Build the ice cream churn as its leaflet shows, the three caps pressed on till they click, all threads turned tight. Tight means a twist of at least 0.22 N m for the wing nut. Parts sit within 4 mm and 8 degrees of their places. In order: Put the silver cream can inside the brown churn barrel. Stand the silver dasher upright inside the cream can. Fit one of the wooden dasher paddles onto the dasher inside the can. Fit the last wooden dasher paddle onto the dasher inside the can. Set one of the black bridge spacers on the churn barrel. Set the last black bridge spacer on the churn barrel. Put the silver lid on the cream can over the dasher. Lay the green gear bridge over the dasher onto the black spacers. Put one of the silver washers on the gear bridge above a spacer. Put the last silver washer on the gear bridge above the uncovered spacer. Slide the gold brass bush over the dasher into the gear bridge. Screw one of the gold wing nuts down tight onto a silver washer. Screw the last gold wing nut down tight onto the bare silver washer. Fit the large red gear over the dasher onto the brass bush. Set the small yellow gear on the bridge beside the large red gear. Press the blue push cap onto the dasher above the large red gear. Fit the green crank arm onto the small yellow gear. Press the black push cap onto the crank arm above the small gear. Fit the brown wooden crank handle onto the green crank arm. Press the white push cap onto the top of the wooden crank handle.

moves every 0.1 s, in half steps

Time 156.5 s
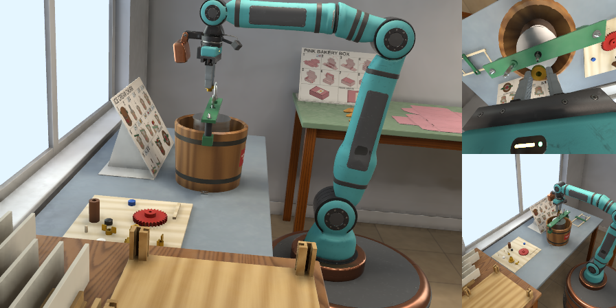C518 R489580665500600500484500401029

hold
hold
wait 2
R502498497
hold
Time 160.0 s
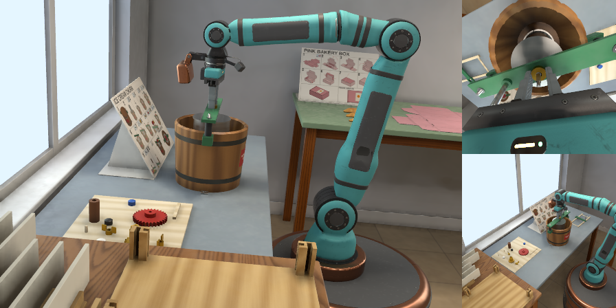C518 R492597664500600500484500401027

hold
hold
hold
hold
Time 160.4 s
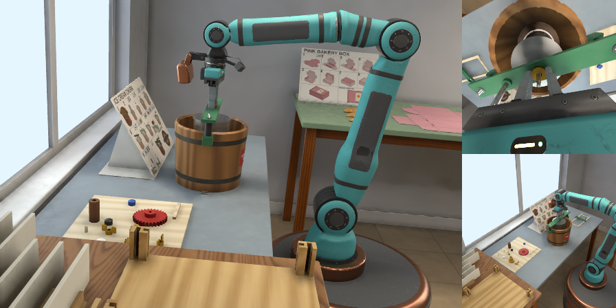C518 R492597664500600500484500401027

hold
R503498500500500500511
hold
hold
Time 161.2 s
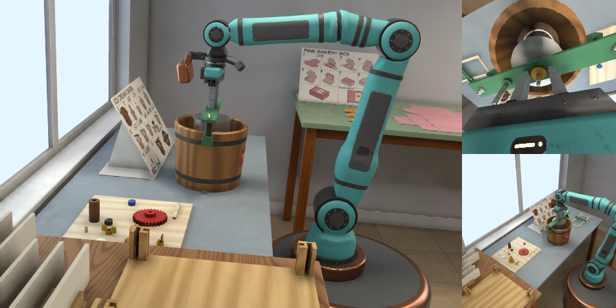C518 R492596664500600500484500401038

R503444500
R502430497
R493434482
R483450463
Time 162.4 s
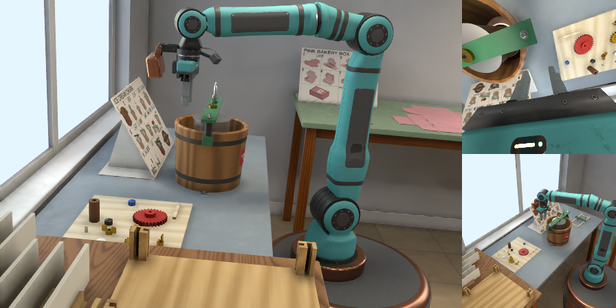C518 R472588625500600501489501401038

R437548374499494502500
R437552376499494502500
R436554378499494502500
R438558379497494500500
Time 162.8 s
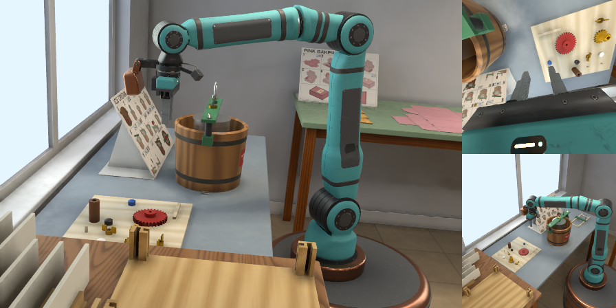C518 R460597603500600501493501400038

R439562380497492500500
R441568384498492499500
R442572387500494500500
R442578390499494502500
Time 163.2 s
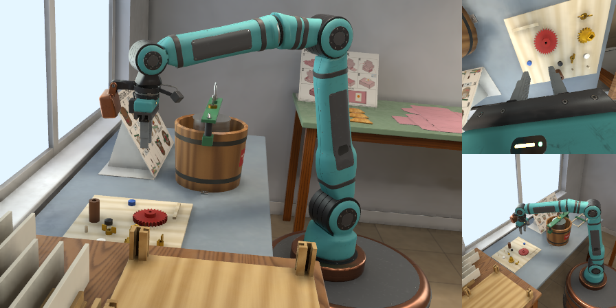C518 R449609581501600501498501400038

R444584394499494502500
R448590399497494500500
R452600407497494500500
R456608415
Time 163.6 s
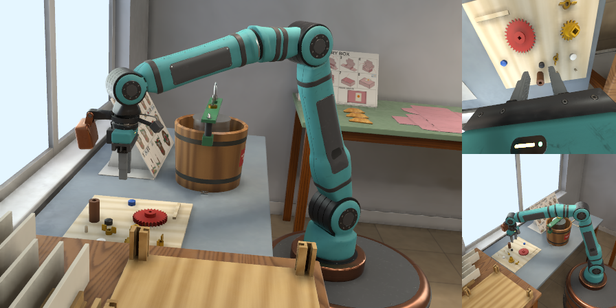C518 R440626563500600501501501400038

R465616429499496502500
R473620445500496500500
R485614466
R492598484499498502500
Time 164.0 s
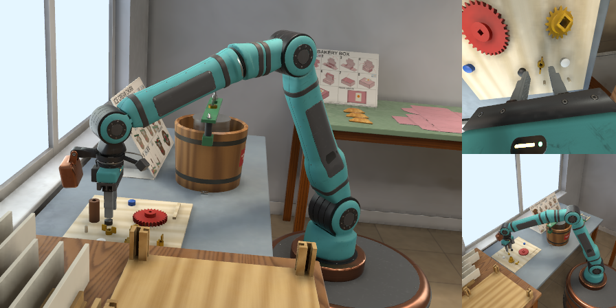C518 R434647552501600501504501400038

R498570496
R500548500
R502524501
hold
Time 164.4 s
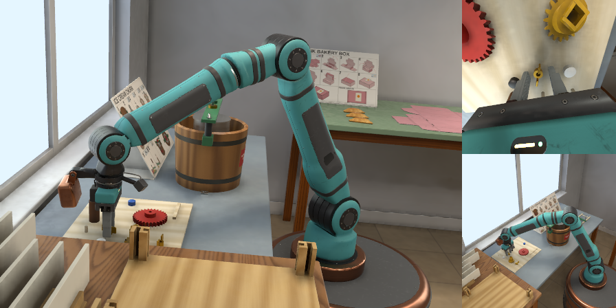C518 R433658551500600500504500400038

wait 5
R500496503
hold
hold
hold
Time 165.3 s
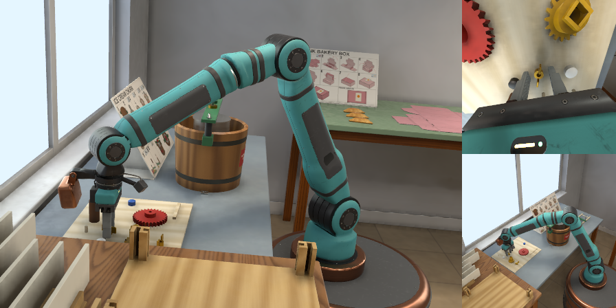C518 R433658551500600500504500400038

R502496501500500500462
hold
hold
hold
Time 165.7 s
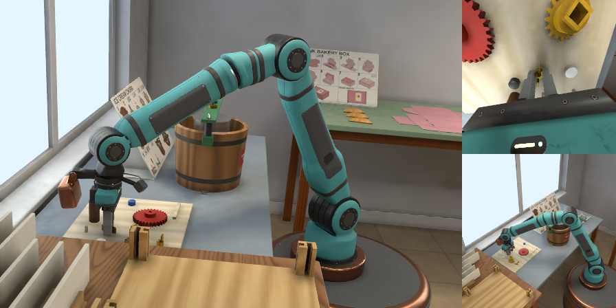C518 R433658551500600500504500400016

R502494501
R502480501
R501464506
R498444526500504500500
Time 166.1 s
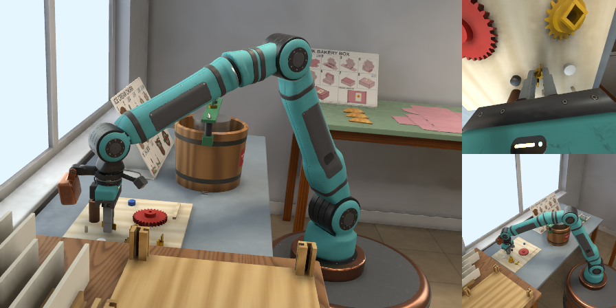C518 R433655552500600500504500400016

R494430552500510500500
R491418586500516500500
R494416610500520500500
R499418626500524500500
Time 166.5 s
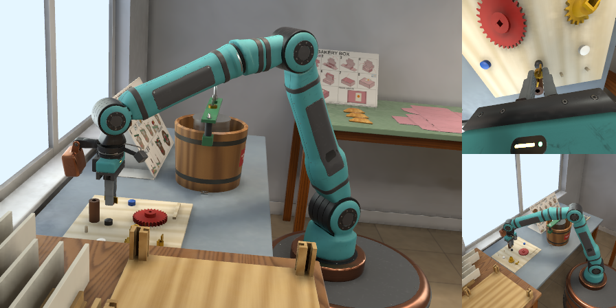C518 R432641567500600500494500400016

R507424632500526500500
R516428633502528501500
R523430634502530501500
R527432635503532500500
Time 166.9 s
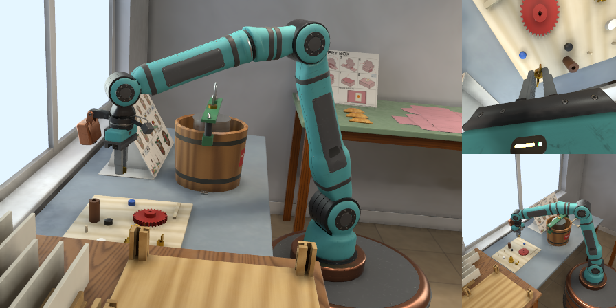C518 R434629591499600500476500403016

R532436635501534498500
R539440636501536498500
R544440635500536500500
R550442634502538501500
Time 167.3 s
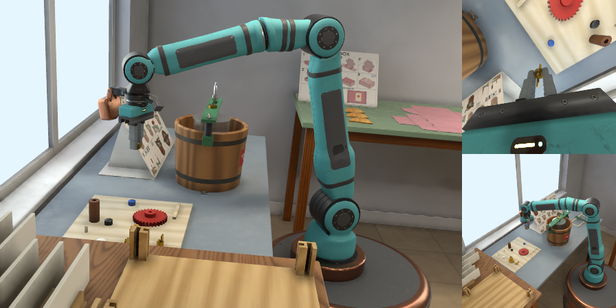C518 R441618615500600499455499411016

R551442632502538501500
R557446632503538500500
R560446631501538498500
R564448629501538498500
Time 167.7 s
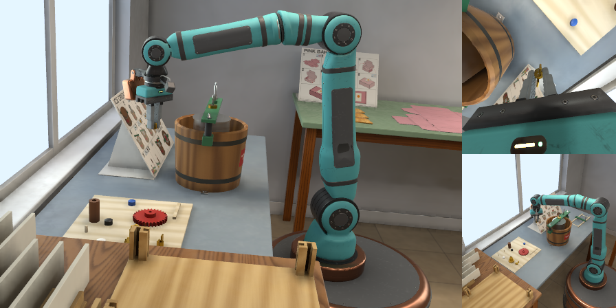C518 R450609638500600499435500424016

R568450630501536498500
R570452627503536500500
R573454626503534500500
R577454624503534500500
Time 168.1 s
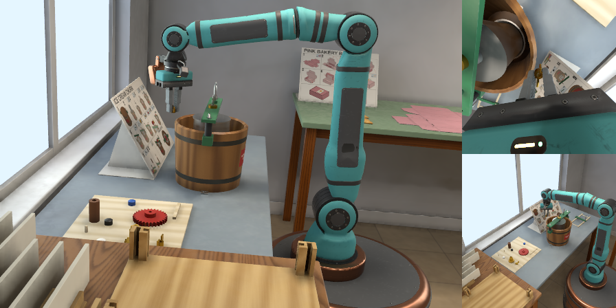C518 R462600661500600500420500440016

R580454624500532500500
R584456622500530500500
R585460620501528498500
R586462616503526500500
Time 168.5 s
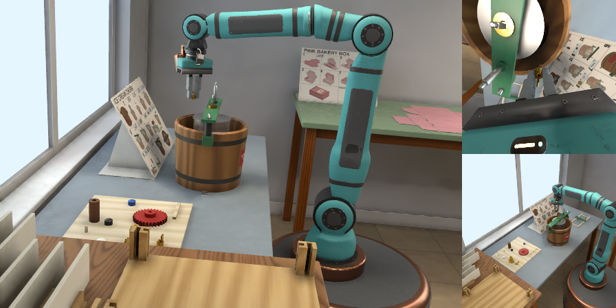C518 R477593683500600499410499456016

R585466610503524500500
R579470595503518500500
R566478576501514498500
R546490552
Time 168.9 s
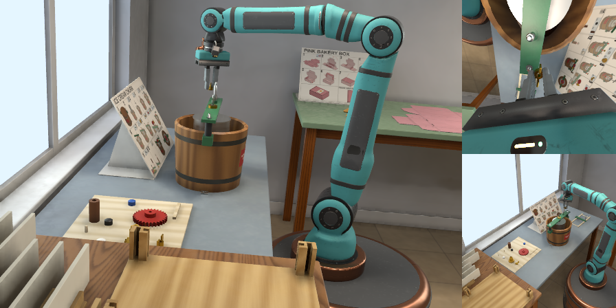C518 R490588699500600499406499466016

R529502531501504498500
hold
hold
hold
hold
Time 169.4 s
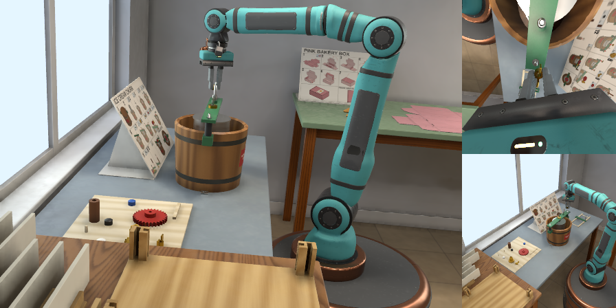C518 R492589702500600500406500467016

hold
hold
R502500497
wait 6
R510506493
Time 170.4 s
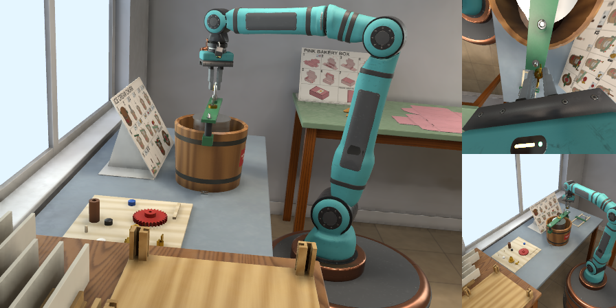C518 R492589701500600500406500467016

R517514487
R514520488
R508520493
R502520497
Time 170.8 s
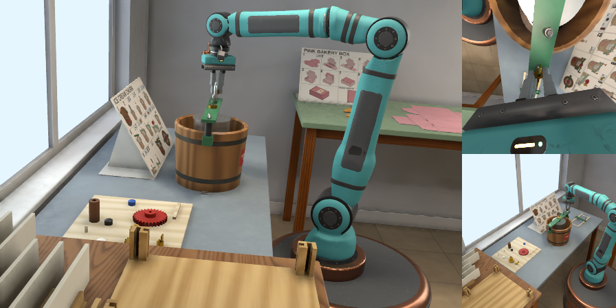C518 R494593700500600500406500467016

R503516500500508500500
R503510500500544500500
R503504500500586500500
R503500500500614500500
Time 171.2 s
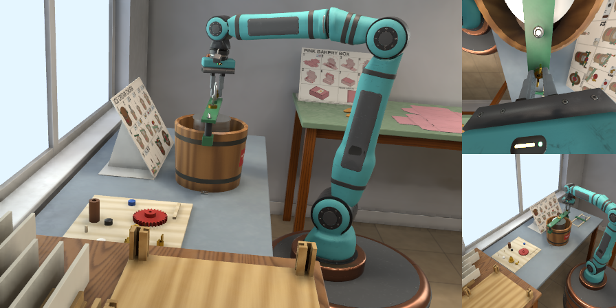C518 R494595700500600500401500490016

R503500500500616500500
R503500500500582500500
R503500500500542500500
hold
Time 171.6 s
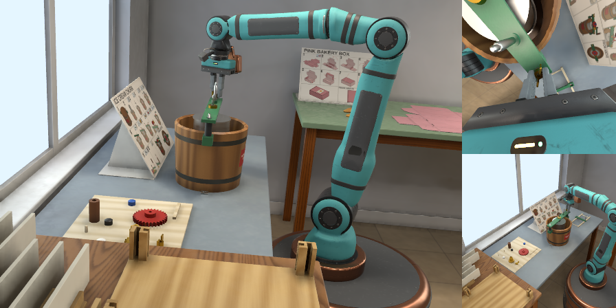C518 R495595700500600500410500543016

hold
hold
R501500498500500500534
hold
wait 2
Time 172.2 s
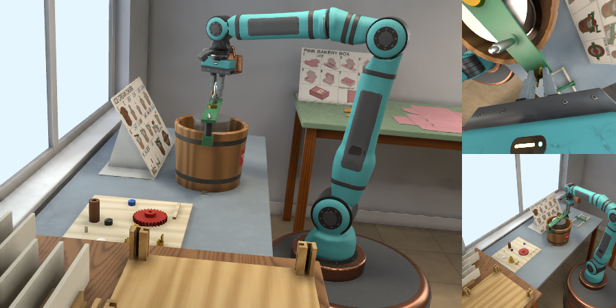C518 R495595700500600500410500544016

hold
hold
R503498500
hold
R506496502500498500500
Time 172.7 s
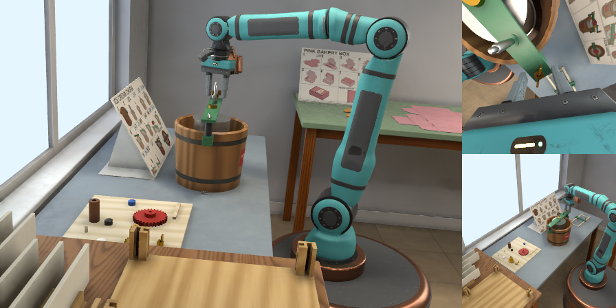C518 R495595700500600500410500544050

R529492511500488500500
R553486522500480500500
R565484513502472501500
R558486496502470501500
